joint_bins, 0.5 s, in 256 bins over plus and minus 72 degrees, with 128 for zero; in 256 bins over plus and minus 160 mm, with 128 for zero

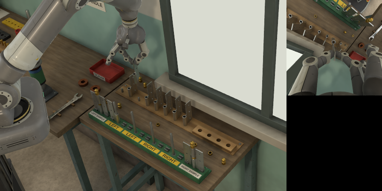R joints 3 45 43 100 -49 59 -111, 537 280 234, -5 4 -100, -85 52 7, 0, tips 0 -11 175, 30 102 173, 0 10 177, -30 101 174. Torso joints 945. Camera 301 -1243 1365, 12 75 -65, 95 -28 -14

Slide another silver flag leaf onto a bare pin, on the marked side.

153 114 145 146 126 136 64 0 128 128 128 128 124 129 128 128 128 128 126 129 128
